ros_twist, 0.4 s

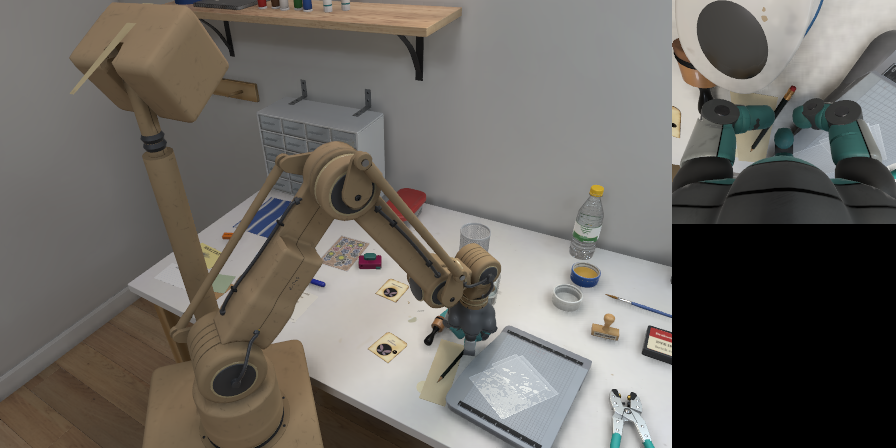R 539 107 34, 0 0 -100, 57 -82 0, 23, tips 0 -22 109, 19 11 109, -19 11 109. Camera 148 -618 917, 12 82 -56, 98 -20 -8

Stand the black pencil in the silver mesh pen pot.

twist: {linear: {x: 0.000, y: 0.000, z: -0.052}, angular: {x: 0.00, y: 0.00, z: 0.00}}
gripper: {position: 0.023}
thumb: {thumb_x: 0.000, thumb_y: 0.000, thumb_z: 0.000}
index: {index_x: 0.000, index_y: 0.000, index_z: 0.000}
middle: {middle_x: 0.000, middle_y: 0.000, middle_z: 0.000}
